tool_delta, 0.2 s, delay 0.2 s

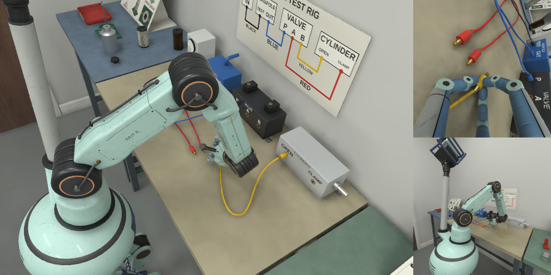R 60 904 792, -26 61 74, 71 -40 58, 11, tips 0 -16 145, 8 5 142, -12 9 145. Base. Camera 924, 2 73 68, 100 -2 0

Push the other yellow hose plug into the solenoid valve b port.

R518510481490518500502t500502499i504503502m498497500 B500500500
